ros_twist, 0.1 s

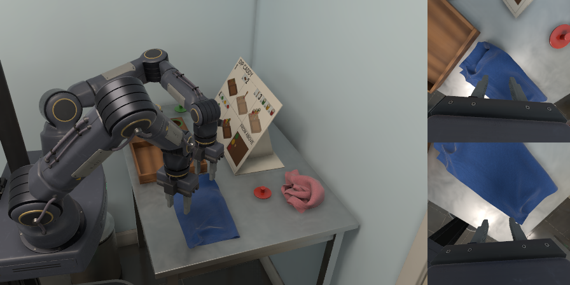R 389 -75 89, 0 0 -100, 77 -64 0, 46. L 488 66 89, 0 0 -100, 73 -69 0, 46. Base. Camera 323 -946 900, 15 81 -56, 98 -17 2

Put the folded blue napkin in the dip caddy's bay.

right_twist: {linear: {x: 0.042, y: 0.121, z: 0.004}, angular: {x: -0.01, y: 0.00, z: -1.41}}
right_gripper: {position: 0.046}
left_twist: {linear: {x: 0.048, y: -0.108, z: 0.005}, angular: {x: 0.00, y: -0.02, z: -1.39}}
left_gripper: {position: 0.046}
cmd_vel: {linear: {x: 0.000, y: 0.000}, angular: {z: 0.00}}
